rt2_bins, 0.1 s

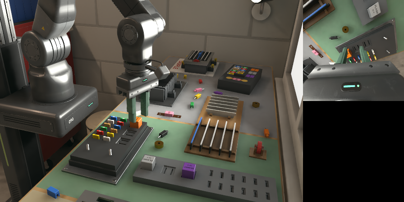R 442 -137 99, 0 1 -100, -37 -93 0, 37. Base. Camera 697 -773 466, -29 85 -43, 95 33 0

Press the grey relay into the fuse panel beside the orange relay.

0 136 117 128 127 128 92 167 128 128 128
